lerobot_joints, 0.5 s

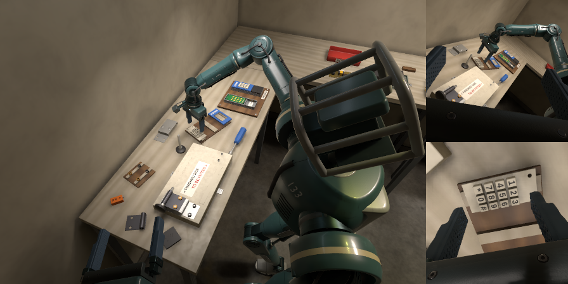R joints -44 125 18 92 -63 60 -36, 453 -431 73, 0 0 -100, 76 -65 0, 73. L joints 59 42 -3 90 -56 87 -13, 461 228 425, 12 -99 -7, -93 -13 33, 110. Torso joints 387. Base. Camera 280 416 894, 8 -67 -74, -100 -10 -1
{"right_j1.pos": -43.9, "right_j2.pos": 125.4, "right_j3.pos": 17.9, "right_j4.pos": 92.4, "right_j5.pos": -62.8, "right_j6.pos": 60.2, "right_j7.pos": -35.7, "right_grip.pos": 66, "left_j1.pos": 58.5, "left_j2.pos": 41.7, "left_j3.pos": -3.2, "left_j4.pos": 90.2, "left_j5.pos": -56.1, "left_j6.pos": 87.2, "left_j7.pos": -13.3, "left_grip.pos": 100, "t1.pos": 387.0, "forward.pos": 0.0, "left.pos": 0.0, "turn_left.pos": 0.0}

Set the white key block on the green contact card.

{"right_j1.pos": -46.9, "right_j2.pos": 125.4, "right_j3.pos": 17.7, "right_j4.pos": 92.1, "right_j5.pos": -63.5, "right_j6.pos": 57.4, "right_j7.pos": -35.7, "right_grip.pos": 66, "left_j1.pos": 58.5, "left_j2.pos": 41.7, "left_j3.pos": -3.2, "left_j4.pos": 90.1, "left_j5.pos": -56.1, "left_j6.pos": 87.2, "left_j7.pos": -13.3, "left_grip.pos": 100, "t1.pos": 387.0, "forward.pos": -0.2, "left.pos": 0.0, "turn_left.pos": 0.0}
